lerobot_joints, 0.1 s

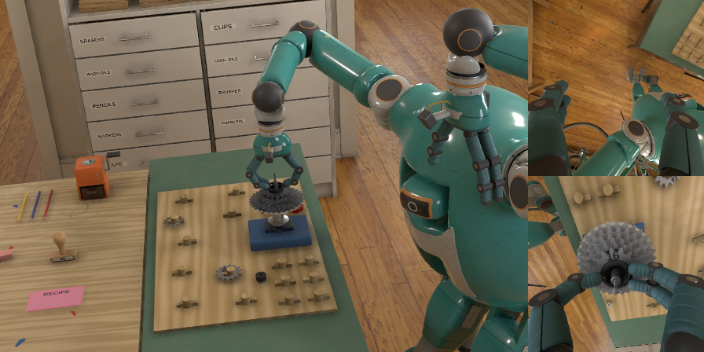R joints 82 105 -58 134 104 -81 80, 340 -328 154, 0 1 -100, 88 -48 -1, 32, tips 0 -26 130, 12 23 130, -12 23 131. L joints 28 137 28 96 -36 112 -56, 302 320 470, 0 0 -100, 0 -100 0, 126, tips 0 75 145, 12 -74 147, -12 -74 147. Torso joints 436. Base. Camera 1024 1226 1092, -34 -81 -47, -90 42 -7
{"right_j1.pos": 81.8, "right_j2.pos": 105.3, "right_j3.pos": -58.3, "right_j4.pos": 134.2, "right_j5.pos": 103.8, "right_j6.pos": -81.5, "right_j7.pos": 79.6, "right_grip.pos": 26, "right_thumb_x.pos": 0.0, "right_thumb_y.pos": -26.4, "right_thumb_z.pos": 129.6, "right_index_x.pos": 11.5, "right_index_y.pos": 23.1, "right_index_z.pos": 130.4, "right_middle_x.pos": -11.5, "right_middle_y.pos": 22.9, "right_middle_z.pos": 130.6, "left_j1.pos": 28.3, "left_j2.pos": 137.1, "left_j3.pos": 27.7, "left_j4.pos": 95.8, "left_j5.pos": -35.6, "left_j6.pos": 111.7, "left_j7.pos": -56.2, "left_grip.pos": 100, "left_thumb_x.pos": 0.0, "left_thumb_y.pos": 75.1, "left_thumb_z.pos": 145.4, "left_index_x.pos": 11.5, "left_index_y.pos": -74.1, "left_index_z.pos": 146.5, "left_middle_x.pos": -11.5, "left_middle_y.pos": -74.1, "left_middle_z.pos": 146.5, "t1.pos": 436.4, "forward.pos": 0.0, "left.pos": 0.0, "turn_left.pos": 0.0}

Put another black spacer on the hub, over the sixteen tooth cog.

{"right_j1.pos": 81.7, "right_j2.pos": 105.6, "right_j3.pos": -58.3, "right_j4.pos": 134.6, "right_j5.pos": 103.8, "right_j6.pos": -81.3, "right_j7.pos": 79.7, "right_grip.pos": 14, "right_thumb_x.pos": 0.0, "right_thumb_y.pos": -20.6, "right_thumb_z.pos": 126.8, "right_index_x.pos": 11.5, "right_index_y.pos": 18.2, "right_index_z.pos": 128.5, "right_middle_x.pos": -11.5, "right_middle_y.pos": 19.6, "right_middle_z.pos": 129.4, "left_j1.pos": 28.3, "left_j2.pos": 137.1, "left_j3.pos": 27.7, "left_j4.pos": 95.8, "left_j5.pos": -35.6, "left_j6.pos": 111.7, "left_j7.pos": -56.2, "left_grip.pos": 100, "left_thumb_x.pos": 0.0, "left_thumb_y.pos": 75.1, "left_thumb_z.pos": 145.4, "left_index_x.pos": 11.5, "left_index_y.pos": -74.1, "left_index_z.pos": 146.5, "left_middle_x.pos": -11.5, "left_middle_y.pos": -74.1, "left_middle_z.pos": 146.5, "t1.pos": 436.4, "forward.pos": -0.1, "left.pos": -0.2, "turn_left.pos": 0.0}
